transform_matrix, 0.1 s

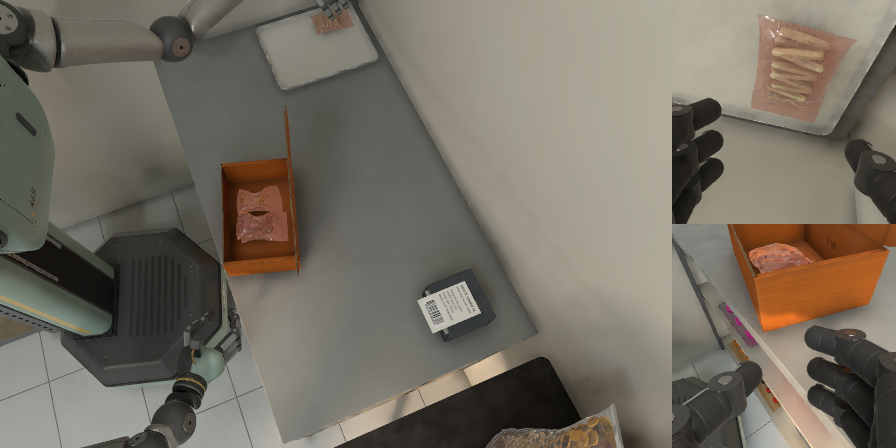R 398 -242 842, 29 85 -43, 95 -30 4, 30, tips 0 -24 144, 23 23 146, 0 23 146, -23 23 146. L 719 599 856, 45 4 -89, -34 93 -13, 83, tips 0 51 145, 23 -50 147, 0 -49 147, -23 -50 147. Base. Camera 617 -489 1929, 4 37 -93, 99 -11 0
right matrix: 0.099 0.953 0.287 0.398 0.423 -0.301 0.855 -0.242 0.901 0.037 -0.433 0.842; gripper: 0.030; thumb: 0.000 -0.024 0.144; index: 0.023 0.023 0.146; middle: 0.000 0.023 0.146; ring: -0.023 0.023 0.146
left matrix: -0.828 -0.337 0.447 0.719 -0.358 0.933 0.041 0.599 -0.431 -0.126 -0.894 0.856; gripper: 0.083; thumb: 0.000 0.051 0.145; index: 0.023 -0.050 0.147; middle: 0.000 -0.049 0.147; ring: -0.023 -0.050 0.147
base: 0.000 0.000 0.000

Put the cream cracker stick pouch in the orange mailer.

right matrix: 0.099 0.953 0.287 0.398 0.421 -0.301 0.856 -0.242 0.902 0.036 -0.431 0.842
left matrix: -0.828 -0.338 0.447 0.719 -0.357 0.933 0.043 0.599 -0.432 -0.124 -0.893 0.851; gripper: 0.084; thumb: 0.000 0.052 0.145; index: 0.023 -0.051 0.147
